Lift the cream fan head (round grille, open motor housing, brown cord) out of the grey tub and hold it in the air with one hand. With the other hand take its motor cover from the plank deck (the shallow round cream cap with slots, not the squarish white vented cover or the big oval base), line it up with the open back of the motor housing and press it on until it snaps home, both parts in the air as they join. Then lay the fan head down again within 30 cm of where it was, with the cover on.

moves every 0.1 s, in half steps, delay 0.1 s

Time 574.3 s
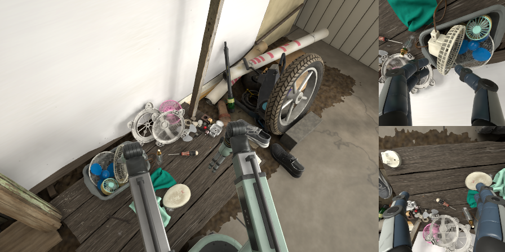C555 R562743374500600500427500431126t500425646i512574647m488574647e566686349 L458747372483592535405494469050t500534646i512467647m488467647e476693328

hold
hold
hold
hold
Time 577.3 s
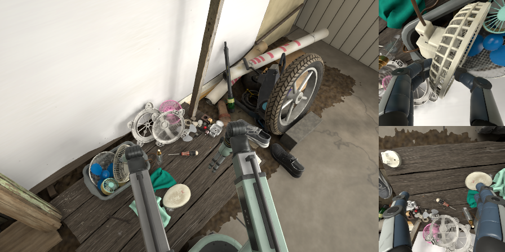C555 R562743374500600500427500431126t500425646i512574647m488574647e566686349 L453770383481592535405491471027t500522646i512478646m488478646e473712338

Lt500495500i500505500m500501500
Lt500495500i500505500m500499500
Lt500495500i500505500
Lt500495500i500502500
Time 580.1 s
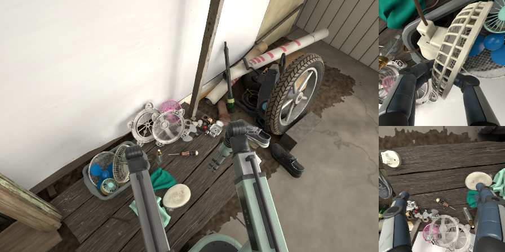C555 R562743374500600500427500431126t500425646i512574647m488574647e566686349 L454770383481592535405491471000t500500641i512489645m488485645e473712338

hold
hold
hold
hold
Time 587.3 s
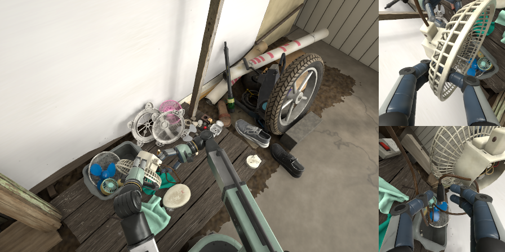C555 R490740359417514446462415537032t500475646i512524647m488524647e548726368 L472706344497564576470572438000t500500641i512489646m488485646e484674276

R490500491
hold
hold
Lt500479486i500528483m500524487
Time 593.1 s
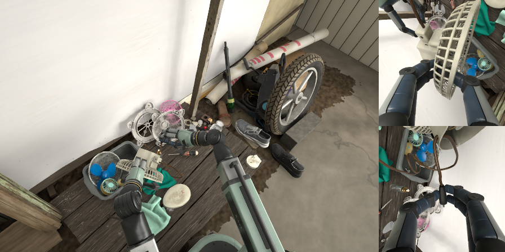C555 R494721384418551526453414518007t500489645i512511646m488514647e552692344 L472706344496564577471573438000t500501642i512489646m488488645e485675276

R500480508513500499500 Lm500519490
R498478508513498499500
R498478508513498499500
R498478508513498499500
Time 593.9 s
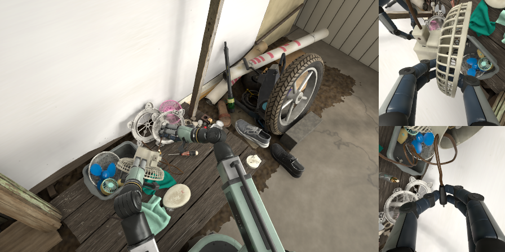C555 R493714387418548531450413504007t500489644i512511646m488514647e552688344 L472706344496564577471573438000t500502643i512488646m488489644e485675276

R500482508509498498500
R500486508507500497500 Lt500476483i500530480m500516492
R501490506
hold
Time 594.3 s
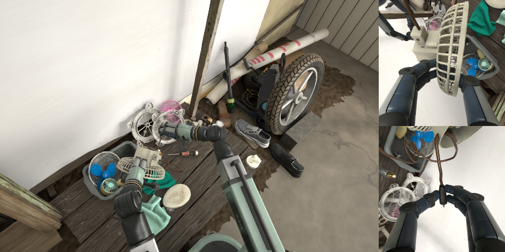C555 R493712387419548533449414500007t500489644i512511646m488514647e551686344 L472706345496564577471573438000t500502643i512488646m488489644e485675276

hold
hold
hold
hold
R501494504502500500500
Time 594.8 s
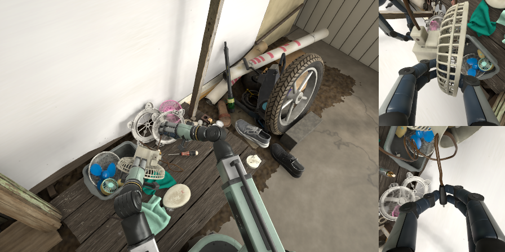C555 R493712388419548533449414500007t500489644i512511646m488514647e551686344 L472706345496564577471573438000t500502643i512488646m488489644e485675276

R501492506
R498488508504498499500 Lm500515493
R498484510507498497500
R498482510507496496500
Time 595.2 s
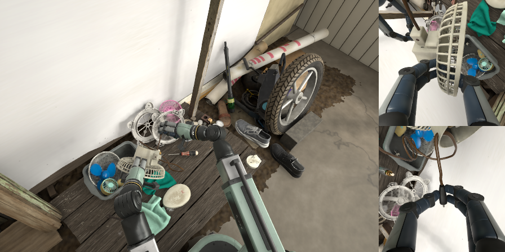C555 R493711388419548533448415497007t500489644i512511646m488514647e551685345 L472706345496563577471573438000t500502643i512488646m488489644e485675276

R498482510507496496500
R497482512507496497500
R499482512509498498500
R499480512509498498500 Li500532479
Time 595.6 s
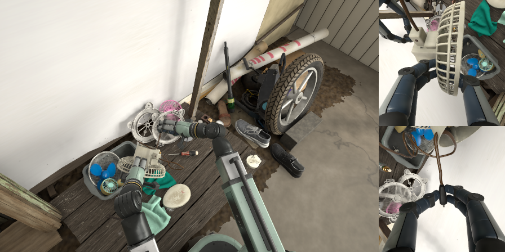C555 R492708389419549533446416492007t500489644i512511646m488514647e550683346 L472706345496563578471574439000t500502643i512487646m488489644e485675276

R499480512507498496500
R499482512507498497500
R499486512
R502490511504500499500 Lm500514494
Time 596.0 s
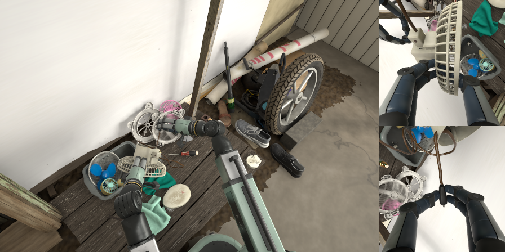C555 R491706390419549533445418487007t500489644i512511646m488514647e549681347 L472706345496562578472574439000t500501643i512486646m488489644e485675276

hold
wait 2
R504492509
R504490511
R505490515
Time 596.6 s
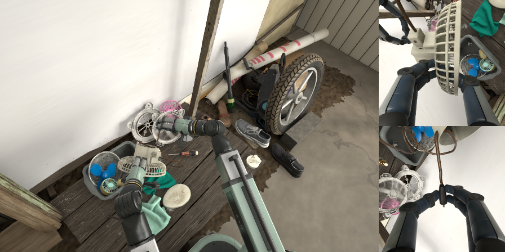C555 R491706390419549533444418486007t500489644i512511646m488514647e549681347 L473706345496562578472574439000t500501643i512486646m488489644e485675276

R504490517 Li500534478
R506488520
R506488520
R506488518
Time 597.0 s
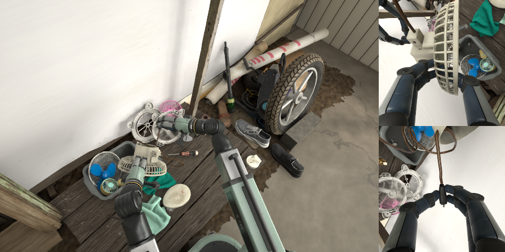C555 R491705391419549533444418486007t500489644i512512646m488514647e549680348 L473706346496562578472575440000t500501642i512485646m488489644e485675276

R506488518 Lt500475480i500529486m500520489
hold
hold
hold
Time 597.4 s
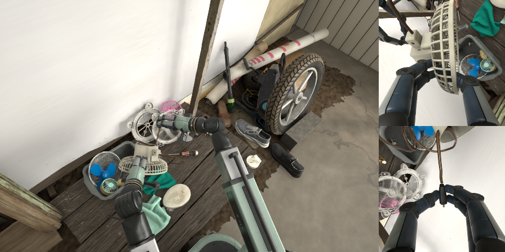C555 R491705392419549533444418486007t500489644i512512646m488514647e549680349 L473706346497562579472575440000t500499641i512483647m488488644e485675276

hold
hold
hold
hold
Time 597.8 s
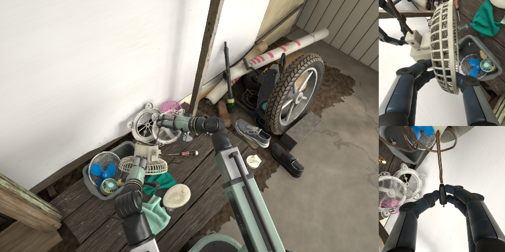C555 R491704392419549533444418486007t500489644i512512646m488514647e549680349 L473706346497562579472575440000t500499641i512483647m488488644e485675276

hold
hold
hold
hold
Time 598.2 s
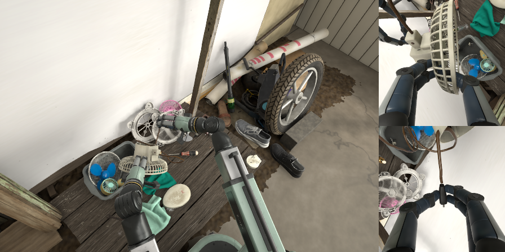C555 R491704392419549533444418486007t500489644i512512646m488514647e549680349 L473706346497562579472575440000t500499641i512483647m488488644e485675276

R502492509500500498500
R499490506503496497500
R493488503504490493500
R488486499507486489500
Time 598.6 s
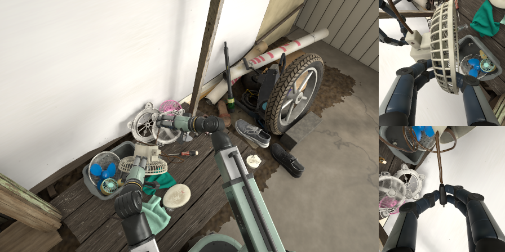C555 R490704391419551531443419484007t500489644i512512646m488514647e548679350 L473706345497562579472575440000t500499641i512483647m488488644e485675276

R484486496507484487500
R483484494507484487500
R481484492507484487500
R481484492509484488500
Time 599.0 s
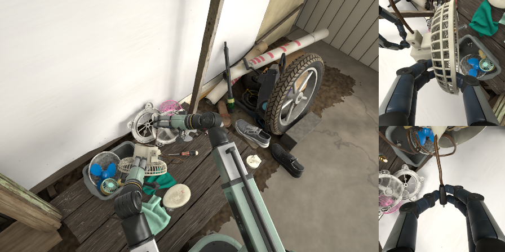C555 R487703390421556525439425474007t500489644i512511646m488514647e545675352 L472706345496562578472574439000t500499641i512483647m488488644e485675276

R481484492511484488500
R479482491513484489500
R479482491515484487500
R479482491515486489500
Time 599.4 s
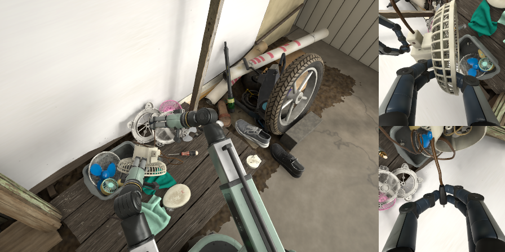C555 R484701388423560522437432462007t500489644i512511646m488514647e540671352 L472706345496563578471574439000t500499641i512484647m488488644e485675276

R483484492512488491500
R485486493508492492500
R491490496505496495500
R496492499502498499500
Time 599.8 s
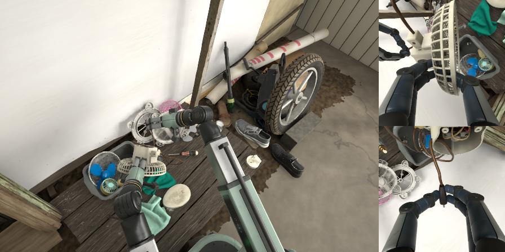C555 R481699386425563521436438455007t500489644i512511646m488515647e538669352 L472706345496563578471574439000t500499641i512484647m488488644e485675276

hold
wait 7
Lm500519491
hold
hold
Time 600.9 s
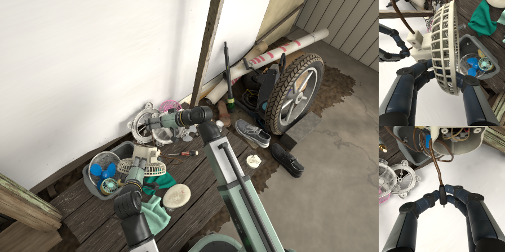C555 R481699386425563521436439454007t500490644i512511646m488515647e537668352 L472706344496563577471574439000t500499641i512484647m488488644e485675276

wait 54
Rt500533479m500469484
Li500531484m500518492
hold
hold
hold
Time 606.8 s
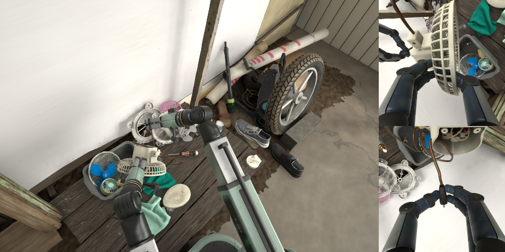C555 R481699386425563521436439454007t500490644i512512646m488515647e537668352 L472706344496563577471574439000t500499641i512484647m488488644e485675276

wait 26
R496494499502498499500
R492494498503494497500
R486492497505488495500
R483492494508484494500
